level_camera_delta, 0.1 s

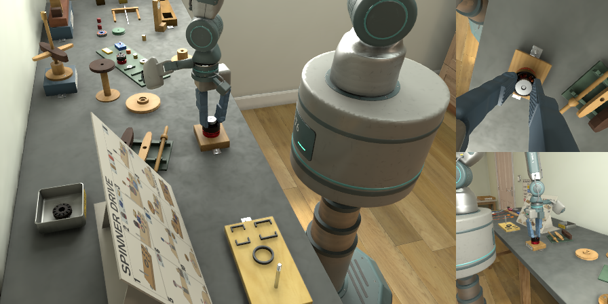R -45 637 901, 0 100 -1, -92 0 -38, 27. Base. Camera 704, 1 64 77, 100 -2 0

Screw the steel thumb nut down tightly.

R499500504502527499473 B500500500
